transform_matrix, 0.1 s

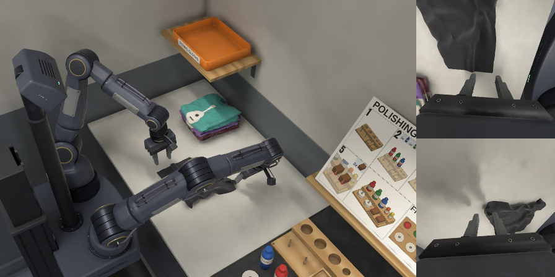R 585 -215 64, -21 36 -91, -98 -9 19, 30. L 367 9 90, 5 0 -100, -100 0 -5, 44. Base. Camera -160 -1043 1404, 40 57 -72, 83 -55 3
right matrix: 0.008 -0.978 -0.210 0.585 -0.928 -0.086 0.362 -0.215 -0.372 0.192 -0.908 0.064; gripper: 0.030
left matrix: 0.004 -0.999 0.050 0.367 -1.000 -0.004 0.001 0.009 -0.001 -0.050 -0.999 0.090; gripper: 0.044
base: 0.000 0.000 0.000

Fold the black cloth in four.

right matrix: 0.005 -0.981 -0.195 0.587 -0.935 -0.074 0.346 -0.217 -0.354 0.181 -0.918 0.075
